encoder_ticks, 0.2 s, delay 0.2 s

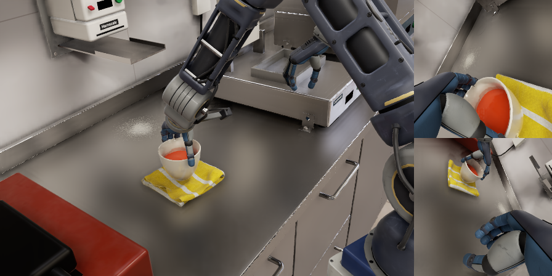R joints 18 28 19 111 47 33 -100, 681 -60 173, 0 0 -100, 50 87 0, 27, tips 13 19 104, 18 59 105, 3 59 105, -11 59 102. L joints 3 40 -23 113 104 29 -118, 717 269 83, 0 0 -100, -100 10 0, 81, tips 12 13 102, 18 -90 103, 4 -87 106, -11 -89 102. Torso joints 626. Camera -10 592 594, 75 -41 -52, -51 -86 -7
2254,2361,2266,3311,2578,2423,909,27,13,19,104,18,59,105,3,59,105,-11,59,102,2079,2498,1782,3331,3231,2374,701,81,12,13,102,18,-90,103,4,-87,106,-11,-89,102,626

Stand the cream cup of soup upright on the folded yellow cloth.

2255,2361,2266,3312,2578,2423,908,27,13,19,104,18,59,105,3,59,105,-11,59,102,2078,2521,1781,3331,3272,2383,664,74,9,-5,104,17,-78,106,4,-74,106,-9,-80,104,626
